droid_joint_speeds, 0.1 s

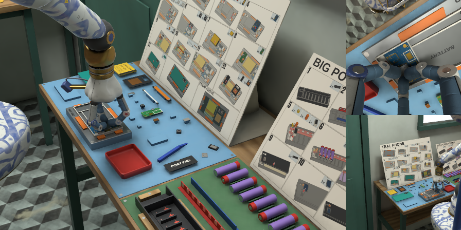R joints -111 -39 -115 128 -52 46 2, 401 -89 32, 0 0 -100, 87 49 0, 6, tips 0 -12 131, 9 5 131, -9 5 130. Torso joints 479. Base. Camera 40 -1073 717, 42 74 -53, 87 -49 0

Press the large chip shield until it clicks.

[-0.07, -0.04, -0.10, 0.02, -0.09, -0.07, 0.07, 1.00, 0.000, 0.000, 0.000, 0.000, 0.000, 0.000, -0.011, 0.000, 0.001, 0.000, 0.000, 0.000, 0.00]
